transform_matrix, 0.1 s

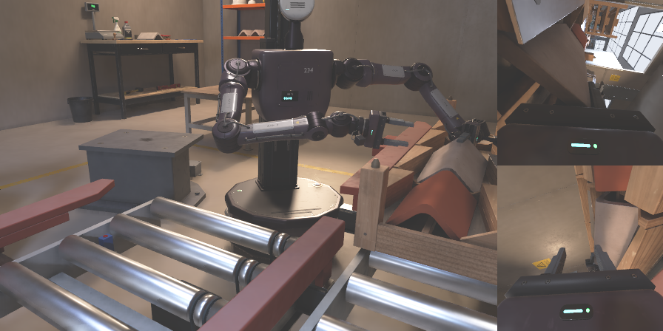R 485 242 637, 41 91 -10, -21 -2 -98, 56. L 436 482 573, 57 -82 -10, 10 -5 99, 31. Camera 1549 -482 919, -93 19 -31, 20 98 0
right matrix: 0.889 -0.205 0.408 0.485 -0.420 -0.016 0.907 0.242 -0.180 -0.979 -0.100 0.637; gripper: 0.056
left matrix: 0.817 0.102 0.568 0.436 0.574 -0.048 -0.817 0.482 -0.056 0.994 -0.098 0.573; gripper: 0.031

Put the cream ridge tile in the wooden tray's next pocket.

right matrix: 0.890 -0.204 0.408 0.484 -0.420 -0.015 0.907 0.242 -0.179 -0.979 -0.099 0.638
left matrix: 0.817 0.094 0.568 0.435 0.574 -0.050 -0.817 0.479 -0.048 0.994 -0.095 0.571; gripper: 0.071
